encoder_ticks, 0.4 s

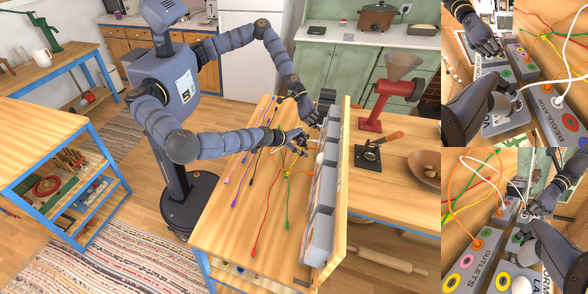R joints 98 35 -117 97 25 -16 9, 661 -60 1033, 82 0 -57, 0 100 0, 12, tips 15 27 124, 15 66 125, 6 43 74, -10 40 66, -21 39 59. L joints 109 34 -133 91 5 -3 40, 686 119 1033, 78 2 -63, -3 100 0, 0, tips 16 -37 124, 16 -58 125, 6 -45 63, -10 -43 56, -22 -42 51. Torso joints 745. Base. Camera 633 -747 1691, -32 64 -70, 92 39 -7
3164,2451,720,3153,2337,1869,2147,12,15,27,124,15,66,125,6,43,74,-10,40,66,-21,39,59,3283,2438,538,3082,2105,2014,2505,0,16,-37,124,16,-58,125,6,-45,63,-10,-43,56,-22,-42,51,745,0,0,2048

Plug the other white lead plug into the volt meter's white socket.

3164,2449,718,3148,2339,1873,2147,12,15,27,124,15,65,125,7,43,74,-10,40,66,-21,39,60,3259,2449,563,3042,2080,2081,2481,0,20,-71,107,23,-24,106,6,-44,63,-10,-43,56,-22,-42,51,745,0,0,2048
